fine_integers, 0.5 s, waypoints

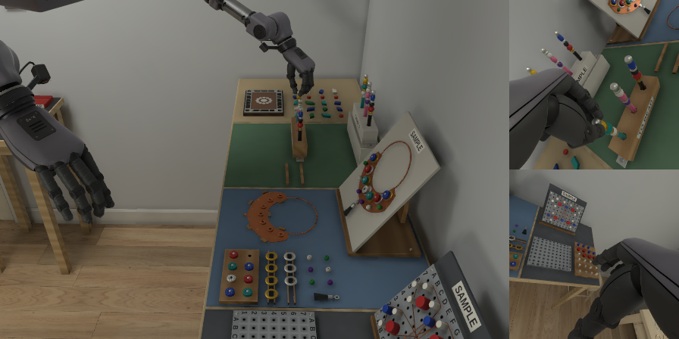R 430 -399 373, 0 0 -100, 100 0 0, 96, tips 15 -12 123, 26 105 124, 5 106 125, -16 106 122, -40 102 103. L 370 540 159, 0 1 -100, -99 14 0, 5, tips 14 -36 124, 21 -56 126, 5 -56 125, -12 -43 56, -28 -40 51. Base. Camera 942 -742 777, -42 72 -55, 87 49 -1
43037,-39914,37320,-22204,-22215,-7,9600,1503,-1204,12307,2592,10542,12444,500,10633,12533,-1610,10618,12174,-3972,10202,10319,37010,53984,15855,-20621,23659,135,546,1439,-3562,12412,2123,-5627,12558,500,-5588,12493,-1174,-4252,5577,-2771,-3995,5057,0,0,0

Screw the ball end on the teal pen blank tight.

43028,-39930,37329,-22209,-22217,-1,9600,1499,-1201,12307,2591,10539,12445,500,10631,12533,-1610,10615,12175,-3972,10200,10320,36966,54236,15819,-9906,29796,89,0,1532,-4877,12002,2032,-4907,12309,500,-4953,12227,-1159,-4216,5607,-2740,-3962,5077,0,0,1
